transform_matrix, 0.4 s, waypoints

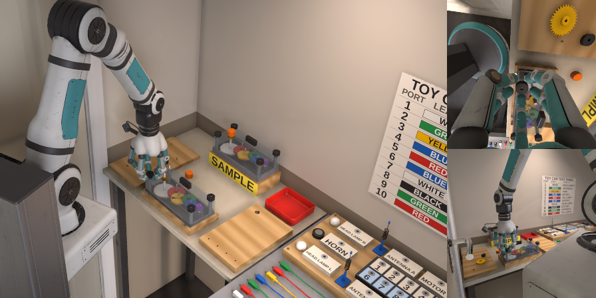R 466 0 897, 0 0 -100, 39 -92 0, 32, tips 0 -24 147, 23 -7 147, 14 19 147, -14 19 146, -22 -8 147. Base. Camera -640 -737 1928, 75 34 -58, 45 -89 7
matrix: 0.921 0.390 -0.002 0.466 0.390 -0.921 -0.003 0.000 -0.003 0.002 -1.000 0.897; gripper: 0.032; thumb: 0.000 -0.024 0.147; index: 0.023 -0.007 0.147; middle: 0.014 0.019 0.147; ring: -0.014 0.019 0.146; little: -0.022 -0.008 0.147
base: 0.000 0.000 0.000

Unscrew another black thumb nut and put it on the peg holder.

matrix: 0.916 0.400 -0.006 0.466 0.400 -0.916 -0.004 0.000 -0.007 0.002 -1.000 0.897; gripper: 0.027; thumb: 0.000 -0.020 0.147; index: 0.019 -0.007 0.147; middle: 0.011 0.016 0.147; ring: -0.012 0.017 0.146; little: -0.019 -0.006 0.147
